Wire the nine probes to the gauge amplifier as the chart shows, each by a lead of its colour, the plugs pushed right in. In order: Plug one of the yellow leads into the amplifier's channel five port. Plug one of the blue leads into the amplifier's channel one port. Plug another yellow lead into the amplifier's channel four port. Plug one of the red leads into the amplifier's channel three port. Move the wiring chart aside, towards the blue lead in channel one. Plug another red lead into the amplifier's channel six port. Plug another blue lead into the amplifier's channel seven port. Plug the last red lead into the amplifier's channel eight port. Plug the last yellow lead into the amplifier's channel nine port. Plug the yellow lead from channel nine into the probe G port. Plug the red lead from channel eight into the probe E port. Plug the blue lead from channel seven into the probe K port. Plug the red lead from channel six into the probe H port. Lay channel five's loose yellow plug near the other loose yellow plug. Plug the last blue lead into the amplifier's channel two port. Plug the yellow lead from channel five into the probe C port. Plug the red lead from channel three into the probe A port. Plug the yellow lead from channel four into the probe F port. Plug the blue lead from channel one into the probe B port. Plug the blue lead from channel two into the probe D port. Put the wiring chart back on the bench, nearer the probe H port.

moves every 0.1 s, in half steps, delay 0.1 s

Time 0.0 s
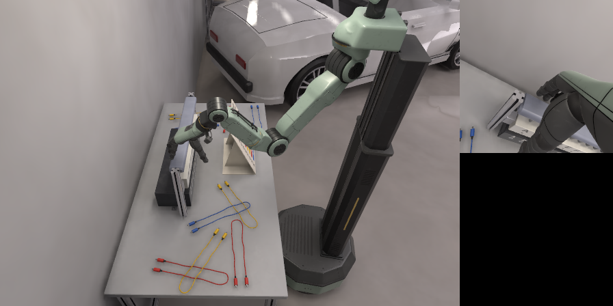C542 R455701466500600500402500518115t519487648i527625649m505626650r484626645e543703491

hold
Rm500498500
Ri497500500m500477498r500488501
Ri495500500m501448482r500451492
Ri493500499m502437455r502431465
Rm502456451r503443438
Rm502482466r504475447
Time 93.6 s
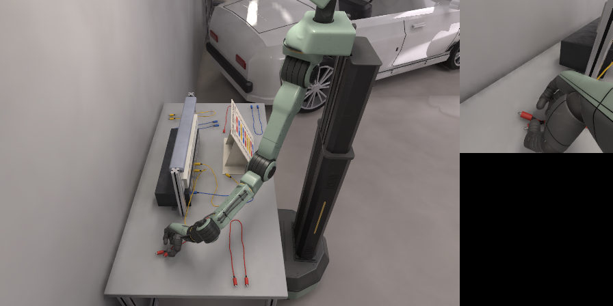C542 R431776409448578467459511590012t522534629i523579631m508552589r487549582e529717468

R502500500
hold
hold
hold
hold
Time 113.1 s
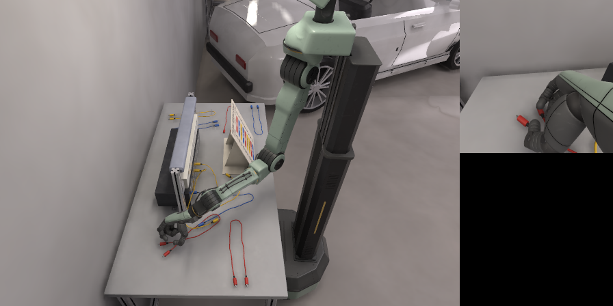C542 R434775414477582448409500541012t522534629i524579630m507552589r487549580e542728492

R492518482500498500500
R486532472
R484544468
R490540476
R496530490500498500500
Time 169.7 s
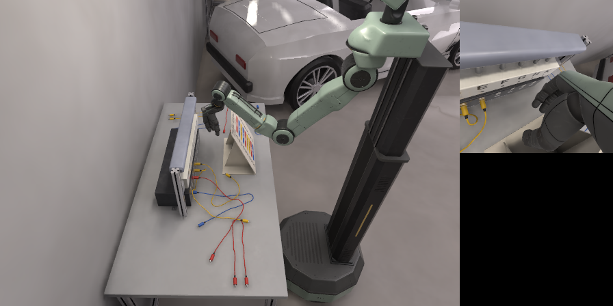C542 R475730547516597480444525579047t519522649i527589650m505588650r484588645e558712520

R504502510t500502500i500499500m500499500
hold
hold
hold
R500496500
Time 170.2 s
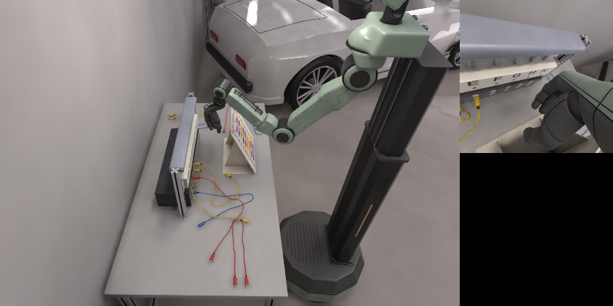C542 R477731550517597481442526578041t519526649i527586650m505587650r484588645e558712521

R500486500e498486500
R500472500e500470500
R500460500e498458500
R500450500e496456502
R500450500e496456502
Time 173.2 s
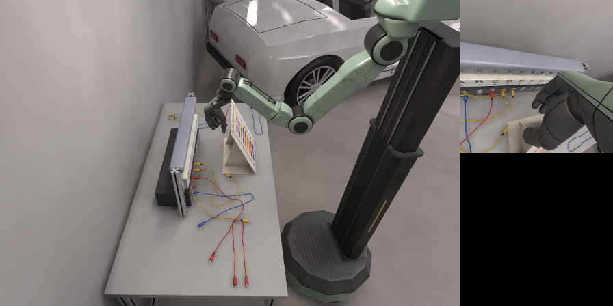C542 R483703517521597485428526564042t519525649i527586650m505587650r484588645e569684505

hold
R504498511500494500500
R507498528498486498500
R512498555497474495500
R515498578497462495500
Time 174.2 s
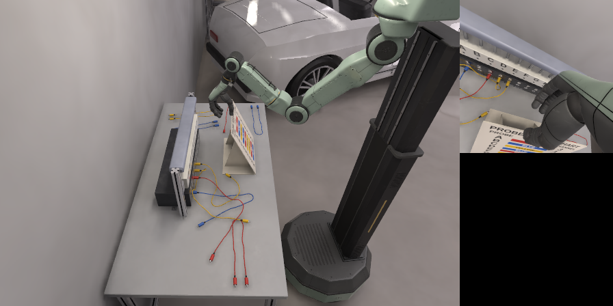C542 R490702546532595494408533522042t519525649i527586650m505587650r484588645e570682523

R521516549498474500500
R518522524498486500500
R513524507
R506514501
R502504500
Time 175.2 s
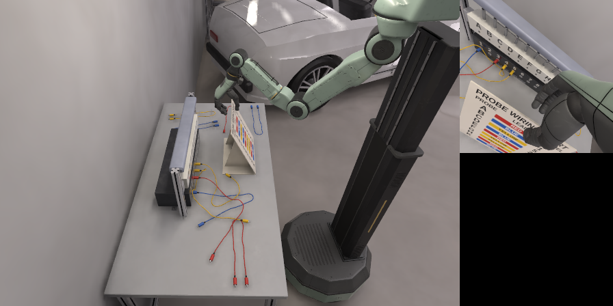C542 R496708558534594499406534501042t519525649i527586650m505587650r484588645e574683529

R513540498500498500500
R515544497
R515540499
R513532498
R508520500
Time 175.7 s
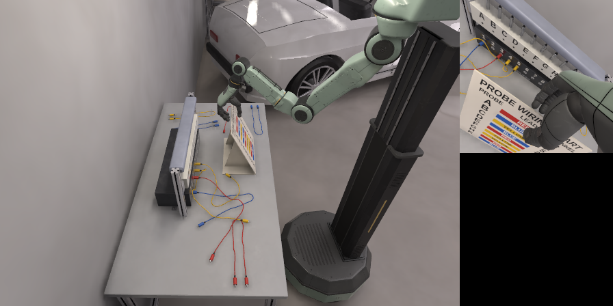C542 R500718558534594500406534500042t519525649i527586650m505587650r484588645e579687527

R504510499
hold
hold
Rt500502500i500497500m500498500r500498500
Rt500505500i500494500m500495500r500495500
Rt500505500i500494500r500495500
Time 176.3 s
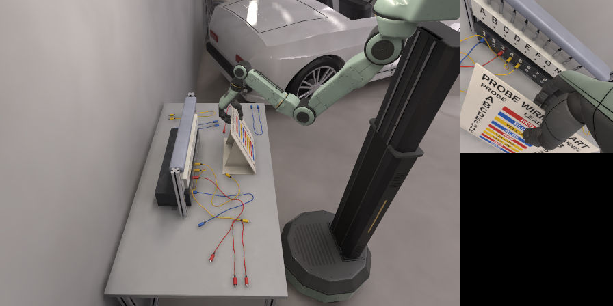C542 R501721558534594500406534500039t519526649i527585650m505585650r484587645e581688526

Rt500505500i500494500m500495500r500495500
Rt500505500i500494500m500495500r500495500
Rt500505500i500494500m500495500r500495500
Rt500505500i500494500m500495500r500495500
Rt500505500i500494500m500495500r500495500
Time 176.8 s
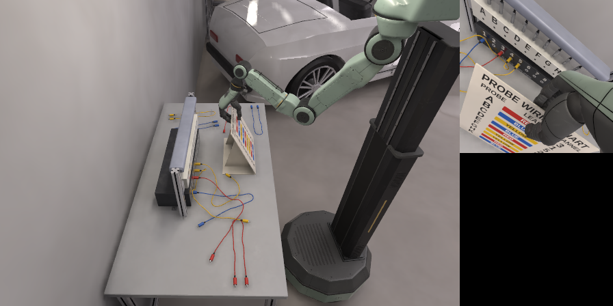C542 R501721558534594500406534500022t520535649i527575650m505577650r484578645e581688526

Rt500505500i500494500m500495500r500495500
Rt500505500i500493500m500495500r500495500
Rt500505500i500498499m500495500r500495500
R500500500t500505500m500495500r500495500
Rt500505500m500495500r500495500
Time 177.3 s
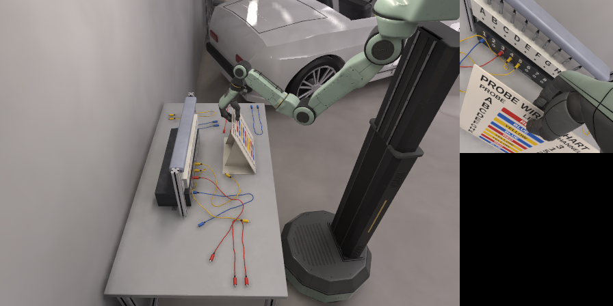C542 R501721558534594500406534500007t520542649i527568650m505569650r484570646e581688526

Rt500505500m500495500r500495500
Rt499506500m500500499r500495500
Rt500504499i500499500m500499499
Rt501510496i500495499m500497498r500498499
Rt502516493i500492497m501495498r500496498
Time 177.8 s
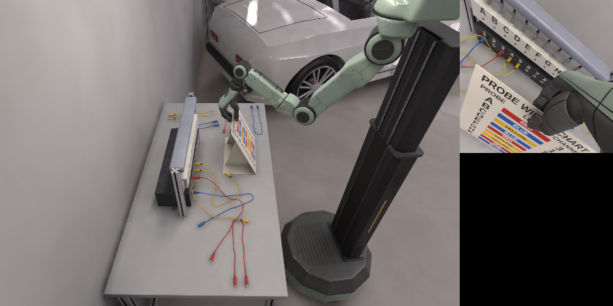C542 R501721558534594500406534500001t520547649i527568650m505566650r484565646e581688526

Rt502517493i500492497m501495498
Rt501516494i500492497m500494498
Rm500494498
hold
hold
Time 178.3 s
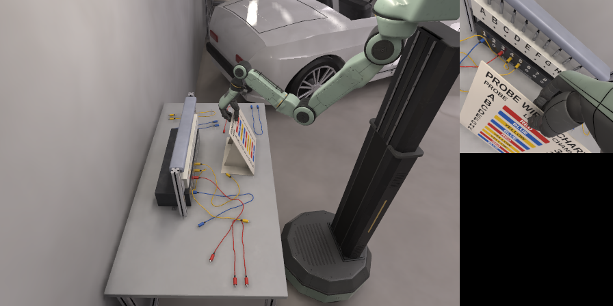C542 R501721558534594500406534500000t520549648i527566649m505565650r484564646e581688526

hold
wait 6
R500492500
R500484500
R500476500
R500470498
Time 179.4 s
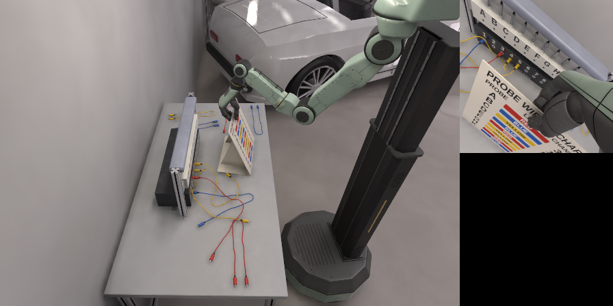C542 R500719558534594500406534500000t520549648i527566649m505564650r484563645e580688526

R500462492
R501454486
R502450470502500502500i499491496
R501452453501500506500
R502458439500500510500
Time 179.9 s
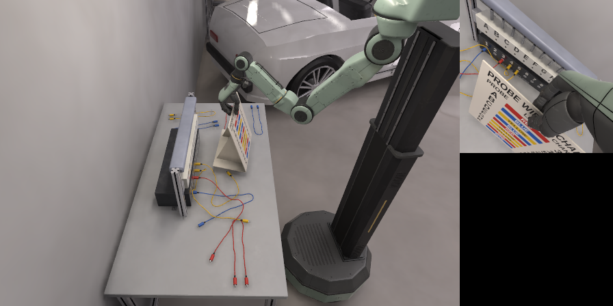C542 R501707553532595500405532500000t520549648i527566649m505564649r484562645e578686526

R504464429499500514500
R504472425499500516500
R504478425499500516500
R503486423499500514500
R503494421498500510500t500515494i500491497m500495497r500500501
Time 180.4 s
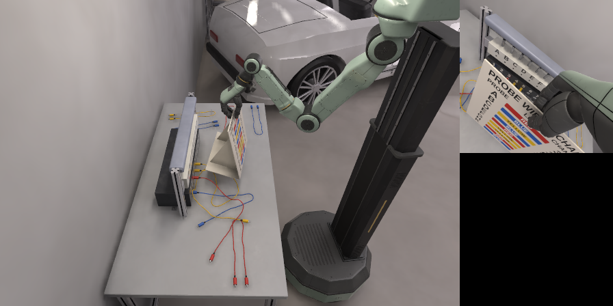C542 R501699533517598501402517501000t520549648i526566649m505564649r484562645e583691517

R501498421
R499498420500500502500
R499500420r500497499
R501500421
R501498423
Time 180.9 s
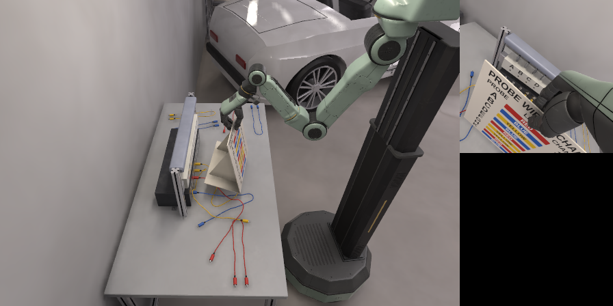C542 R501699510514599501401514501000t520549648i527567649m505564649r484561646e587694508

R501498423498500500500
R499498420
R499498420
R501498421
R501498421
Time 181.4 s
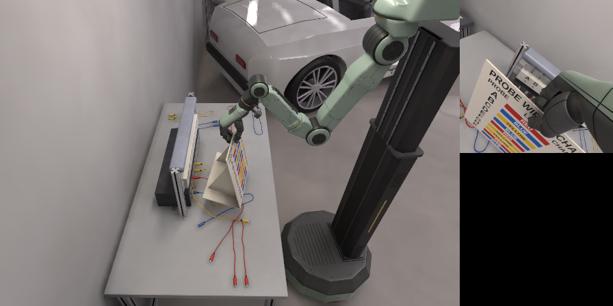C542 R501699488514599500401514501000t520549648i527567649m505564649r484561645e587694499

R501498423t499514495i500490497
R501498423
R499498420
R499500420
R501498423
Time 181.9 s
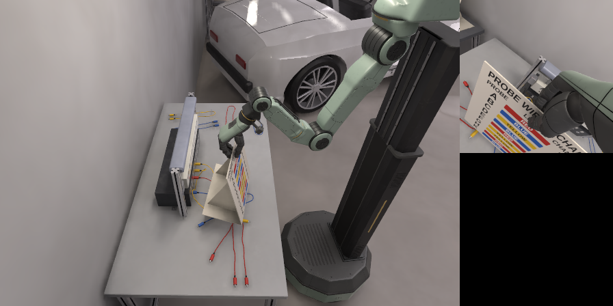C542 R501699466514599500401514501000t520548648i527566650m505564649r484561645e586693490

R501498423
R501498421
R501500421
R499498422
R499498420
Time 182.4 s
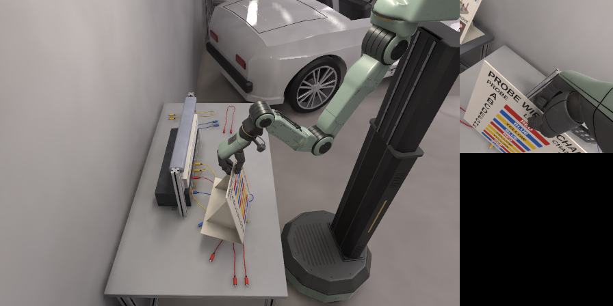C542 R501699444514599500401514501000t520548648i527566650m505564649r483561645e584690480

R501498421
R501502421
R499504422
R499506422
R496510426
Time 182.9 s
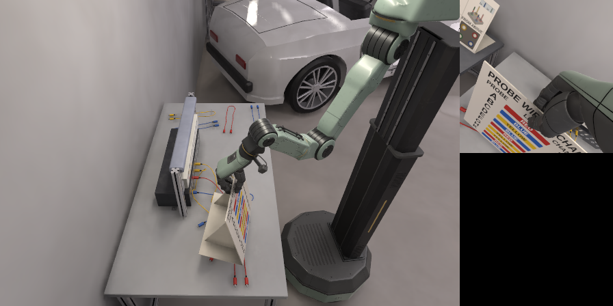C542 R501700422514599500401514501000t520548648i527566650m505564649r484561645e582686469

R491514433
R480512447
R465508463
R445504481
R430500494
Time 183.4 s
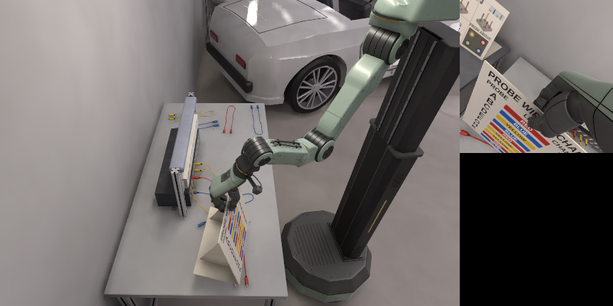C542 R494703406514599500401514501000t520548648i527566650m505564649r483561645e578679460

R424496502
R422496503
R426496504
R434496503
R449498502
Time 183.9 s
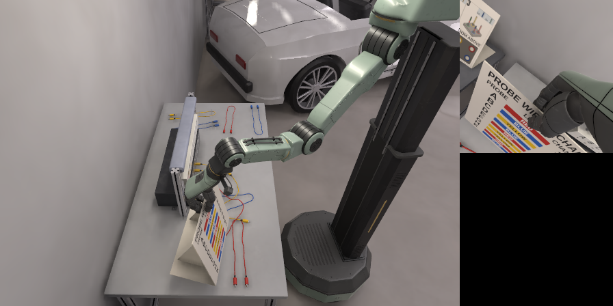C542 R474703406515599500401515500000t520548648i527566650m505564649r483561645e565668457

R462498505t498514495i500490496m501496498
R473496505
R479496502
R487498502
hold
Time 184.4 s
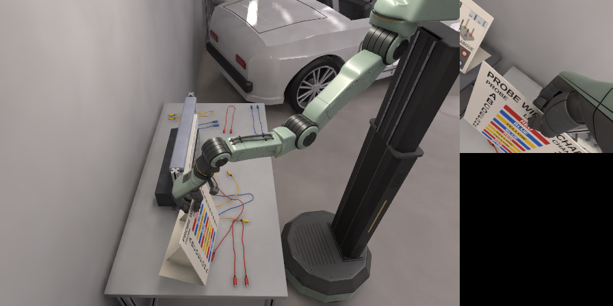C542 R465703406514599500401514500000t520548648i528566649m506564649r483561645e558660456

hold
hold
hold
R504498501 B501500500
R506498501 B503500500
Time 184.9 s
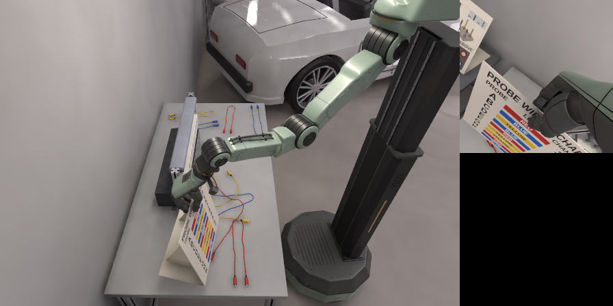C542 R465703406514599500401514501000t520548648i528566649m506564649r483561645e558660456

R508498502 B504500500
R510500502t499514495i499490496r501497498 B505500500
R514500503 B507500500
R516498503 B508500500
R518498501 B509500500
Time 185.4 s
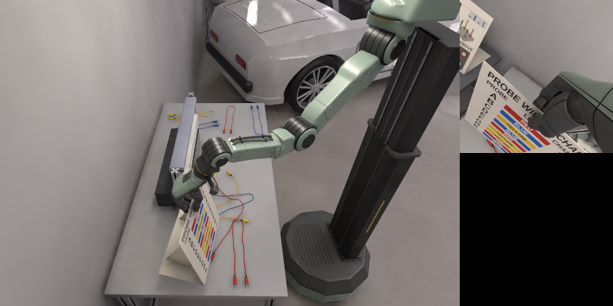C542 R465703406514599500401514500000t520548648i527566649m506563649r484560645e558662456

R522500502 B511500500
R524500503 B512500499
R524498503 B512500499
R526498503 B513500500
R528498503 B514500500
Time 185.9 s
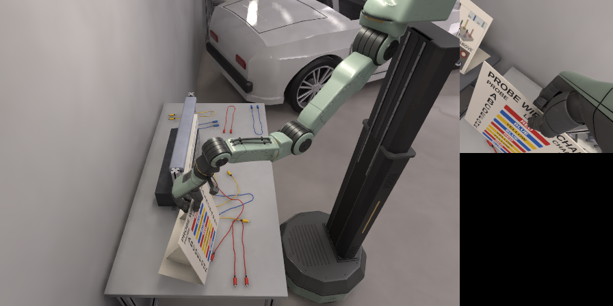C542 R465703406514599500401514501000t520548648i527566649m506563649r484560645e556668457

R530500504 B515500500
R530500504 B515500500
R530498504 B516500500
R532498504 B516500500
R532498504 B516500500
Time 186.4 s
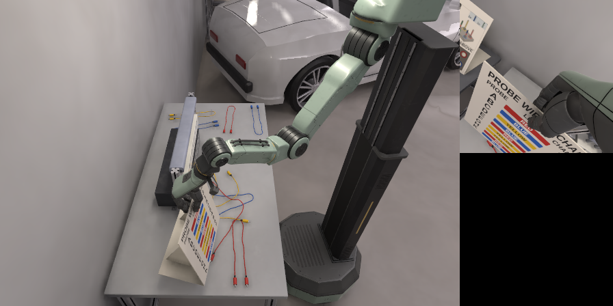C542 R465703406513599499401513500000t520548648i527566649m506563649r484560645e553673457

R532500504 B516500500
R532498504 B516500499
R531498506 B516500499
R531498506i499489495m500497499r500499499 B516500500
R532500504 B516500500
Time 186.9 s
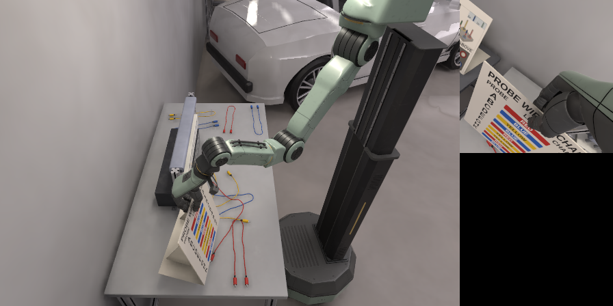C542 R465703406513599500401513501000t520548648i527566649m506563649r484560645e550678458

R530498502 B515500500
R528500503 B514500500
R526498503 B514500500
R528498503 B513500500
R524498505 B512500500
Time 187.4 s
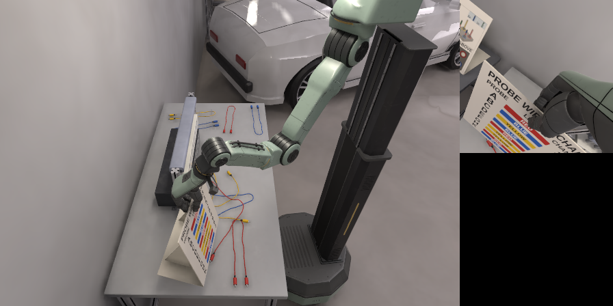C542 R465703406513599500401513501000t519548648i526566649m505564649r484561644e547683459

R522498504 B511500500
R520500502 B510500500
R518498501 B509500500
R516498503 B508500500
R512498502 B506500501
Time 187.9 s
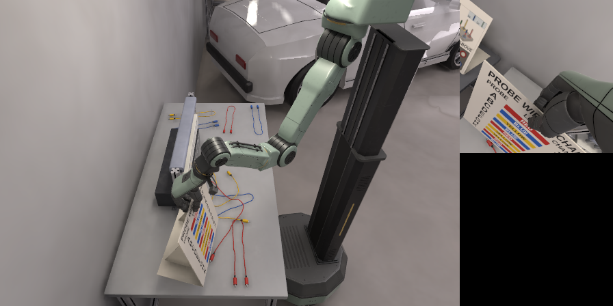C542 R465703406514599500401514501000t519548648i526566649m505564649r484561644e544685459

R510498502 B505500501
R508498502 B504500500
R506498501
hold
R502498500t500514495m500496498r500499500
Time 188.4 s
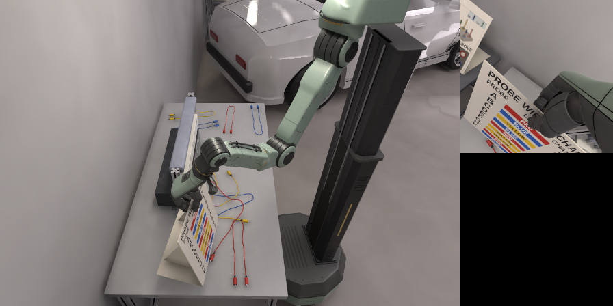C542 R465703406514599500401514501000t519548648i526566649m505564649r484561644e543686459

hold
hold
hold
R492500500
R484500501
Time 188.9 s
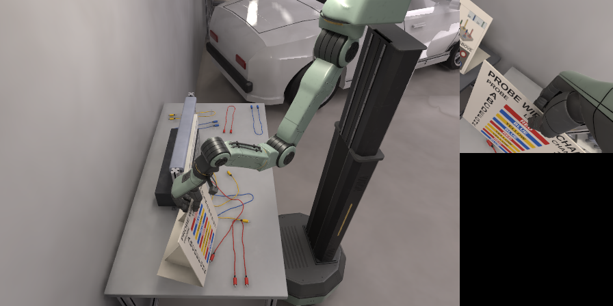C542 R465703406514599500401514501000t519548648i526565649m505564649r484561645e543686459

R475498501
R469498500
R457498500
R447498500500500498500
R435498502500500492500
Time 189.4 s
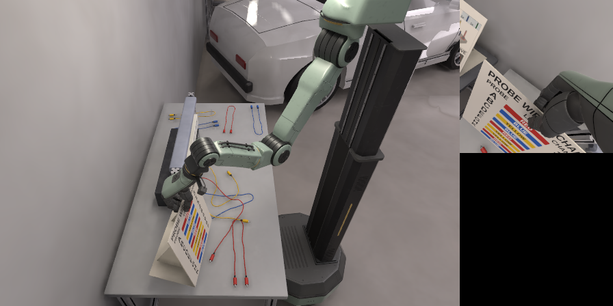C542 R456704406515599500401515501000t519548648i526565649m505564649r484561645e538683458

R426498502499500485500
R425498500499500484500
R427500500499500485500
R435504502498500487500
R443510501500500490500
